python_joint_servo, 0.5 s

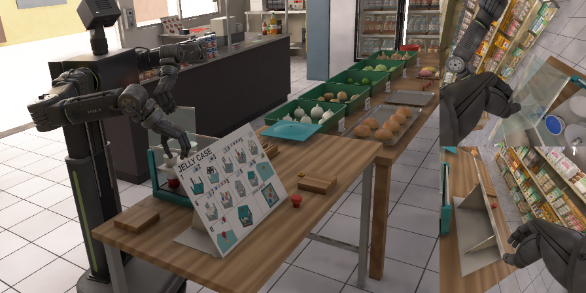R joints 85 70 -75 80 97 -64 -17, 575 -419 294, 0 0 -100, 90 43 0, 20, tips 12 23 104, 18 56 105, 4 56 106, -10 56 102, -24 57 92. L joints 97 2 -81 88 92 -60 -19, 439 -196 349, 28 -5 -96, 20 98 1, 0, tips 12 -30 104, 18 -43 106, 3 -41 104, -10 -39 102, -23 -39 92. Torso joints 774. Base. Camera 1144 -1417 763, -37 85 -37, 93 37 -8
right.servo_j([1.477, 1.224, -1.316, 1.405, 1.689, -1.109, -0.302])
right.gripper.move(0.020)
right.move_thumb(0.012, 0.023, 0.104)
right.move_index(0.018, 0.056, 0.105)
right.move_middle(0.004, 0.056, 0.106)
right.move_ring(-0.010, 0.056, 0.102)
right.move_little(-0.024, 0.057, 0.092)
left.servo_j([1.693, 0.038, -1.421, 1.544, 1.601, -1.040, -0.331])
left.gripper.move(0.000)
left.move_thumb(0.012, -0.030, 0.104)
left.move_index(0.018, -0.043, 0.106)
left.move_middle(0.003, -0.041, 0.104)
left.move_ring(-0.010, -0.039, 0.102)
left.move_little(-0.023, -0.039, 0.092)
torso.move(0.774)
base.move(0.000, 0.000, 0.000)

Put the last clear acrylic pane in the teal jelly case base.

right.move_ring(-0.010, 0.055, 0.102)
left.servo_j([1.683, 0.067, -1.432, 1.583, 1.574, -1.028, -0.339])
left.move_thumb(0.013, -0.041, 0.100)
left.move_index(0.017, -0.034, 0.102)
left.move_middle(0.003, -0.039, 0.103)
left.move_ring(-0.010, -0.037, 0.101)
